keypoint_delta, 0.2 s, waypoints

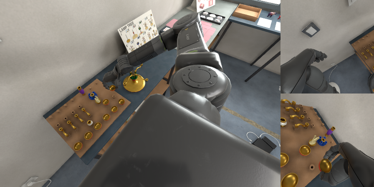R -178 593 430, 0 100 0, -99 0 14, 35, tips 15 21 124, 24 70 126, 7 71 125, -10 42 56, -22 42 51. L -510 160 -8, 21 97 -15, 79 -26 -56, 96, tips 15 12 123, 21 -106 124, 4 -106 125, -13 -107 122, -28 -104 102. Base. Head -55 57. Camera 701, 0 84 54, 100 0 0

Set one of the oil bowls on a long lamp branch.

R509480539486500503515500499t501519496i499490498m500491497r500500500l500500500 L500500500500500500500500500 B500500500
